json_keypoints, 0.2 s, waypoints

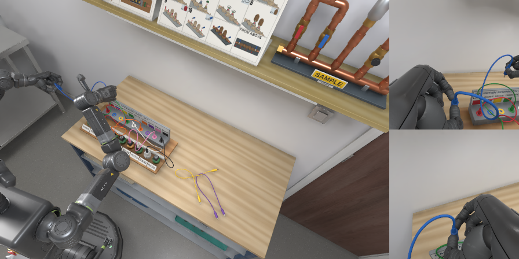R 694 -4 1116, 50 49 -71, 73 -69 4, 2, tips 18 34 106, 19 57 108, 6 45 63, -10 42 56, -22 42 51. L 602 197 1137, 13 -69 -71, -98 2 -20, 1, tips 17 -35 106, 18 -57 109, 7 -45 63, -10 -43 56, -22 -42 51. Base. Camera 26 -623 2035, 55 10 -83, 32 -94 10
{"right": {"points": [633.6, -63.3, 1201.7, 685.6, 3.4, 1115.9, 701.4, -11.4, 1116.6], "thumb": [17.9, 34.0, 106.2], "index": [18.6, 56.5, 108.1], "middle": [6.5, 44.7, 62.6], "ring": [-10.4, 42.0, 56.5], "little": [-21.8, 41.6, 51.4]}, "left": {"points": [585.7, 280.1, 1222.0, 591.1, 196.9, 1134.9, 612.0, 196.6, 1139.2], "thumb": [16.7, -34.9, 106.2], "index": [18.3, -57.4, 108.8], "middle": [6.6, -45.2, 62.8], "ring": [-10.3, -42.6, 55.9], "little": [-22.2, -42.2, 50.8]}, "base": [0.0, 0.0, 0.000]}

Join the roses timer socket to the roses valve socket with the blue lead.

{"right": {"points": [627.5, -53.4, 1150.9, 687.5, 3.7, 1063.5, 699.8, -12.1, 1063.9], "thumb": [18.9, 45.8, 99.8], "index": [21.5, 44.7, 100.7], "middle": [6.5, 44.7, 62.5], "ring": [-10.6, 42.2, 56.2], "little": [-21.1, 40.7, 52.0]}, "left": {"points": [591.2, 280.5, 1192.1, 591.1, 197.1, 1105.2, 610.9, 196.8, 1107.8], "thumb": [16.7, -40.8, 103.2], "index": [19.3, -51.3, 105.6], "middle": [6.6, -44.4, 62.5], "ring": [-10.7, -42.1, 55.8], "little": [-21.8, -42.2, 50.7]}, "base": [0.1, -0.3, 0.000]}
